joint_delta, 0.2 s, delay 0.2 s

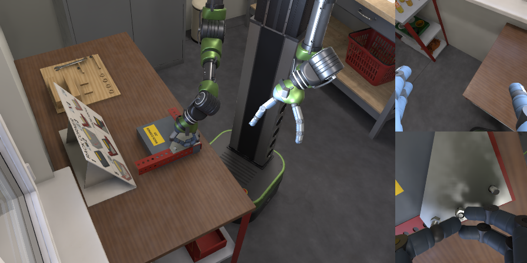R joints -35 13 68 -43 -75 -91, 516 -9 73, 4 -1 -100, -72 69 -4, 0, tips 0 -9 128, 12 12 132, -12 3 128. L joints 28 3 134 49 -108 80, 511 338 412, 62 16 -77, 12 -99 -11, 126, tips 0 75 145, 12 -74 147, -12 -74 147. Torso joints 817. Base. Camera 1267 600 1229, -54 -39 -74, -63 78 4

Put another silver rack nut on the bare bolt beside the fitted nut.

R500504484498509509500t500504498i500493496m500501500 L500500500500500500500 B500500500
